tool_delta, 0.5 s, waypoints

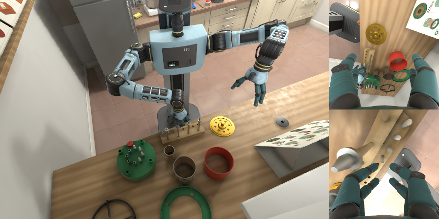R 15 833 570, 3 100 5, -76 -1 65, 22, tips 18 -19 132, 19 19 131, -19 19 131, -19 -19 131. L 328 601 548, -17 98 -11, 53 0 -85, 112, tips 19 66 131, 19 -66 131, -19 -66 131, -19 66 131. Base. Camera 1650, -7 78 62, 100 9 0

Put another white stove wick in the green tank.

R501495523502500498499i500500500m500500500r500500500 L499500500 B500500500
